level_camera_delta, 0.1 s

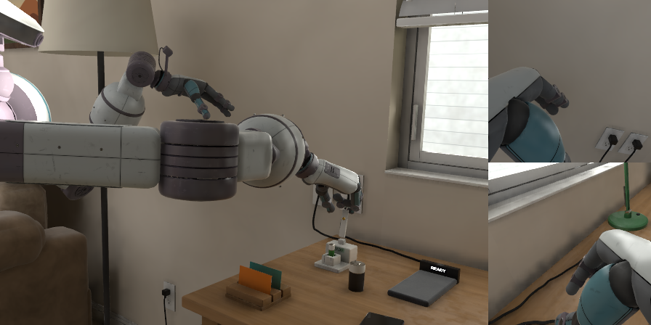R 251 312 1254, 18 81 56, 95 0 -30, 15, tips 21 33 153, 23 83 155, 9 54 93. L -78 92 1527, 71 65 -28, -43 7 -90, 119, tips 21 13 152, 30 -130 154, 6 -130 154. Camera 450, 0 16 99, 100 -2 0

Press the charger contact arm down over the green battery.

R489505488500500500499t500500500i500501500m500500500 L500500500
